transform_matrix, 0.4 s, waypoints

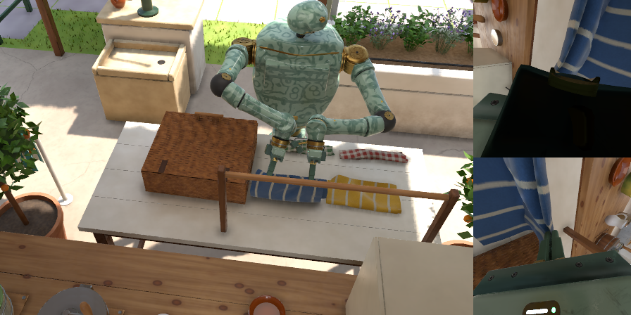R 556 -70 161, 54 -21 -82, 84 14 52, 2. L 561 95 163, 61 0 -79, -79 0 -61, 2. Base. Camera 1697 -39 1474, -68 -10 -73, -14 99 0
right matrix: -0.001 0.845 0.535 0.556 0.968 0.135 -0.212 -0.070 -0.252 0.518 -0.817 0.161; gripper: 0.002
left matrix: 0.002 -0.792 0.610 0.561 -1.000 -0.004 -0.002 0.095 0.004 -0.610 -0.792 0.163; gripper: 0.002
base: 0.000 0.000 0.000

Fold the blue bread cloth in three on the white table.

right matrix: -0.001 0.844 0.537 0.558 0.968 0.136 -0.211 -0.069 -0.251 0.519 -0.817 0.159; gripper: 0.004
left matrix: -0.008 -0.790 0.613 0.563 -1.000 0.002 -0.011 0.096 0.007 -0.613 -0.790 0.161; gripper: 0.004
base: 0.000 -0.001 0.000
